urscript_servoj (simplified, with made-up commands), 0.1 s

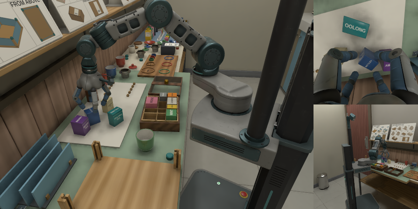R joints 27 -69 43 76 4 55 -18, 591 248 105, 10 4 -99, 55 83 9, 66, tips 0 -43 158, 43 0 157, 0 43 157, -43 0 158. Torso joints 592. Base. Camera -85 760 600, 47 -70 -54, -84 -54 -2
servoj([0.4733, -1.2039, 0.7490, 1.3209, 0.0665, 0.9685, -0.3145])
rq_move(149)
set_thumb([0.000, -0.043, 0.158])
set_index([0.043, 0.000, 0.157])
set_middle([0.000, 0.043, 0.157])
set_ring([-0.043, 0.000, 0.158])
set_torso([0.592])
set_base([0.000, 0.000, 0.0000])

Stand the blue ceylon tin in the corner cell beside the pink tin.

servoj([0.4467, -1.1838, 0.7826, 1.2698, 0.0801, 0.9685, -0.3377])
rq_move(150)
set_torso([0.593])
set_base([0.000, 0.000, 0.0002])
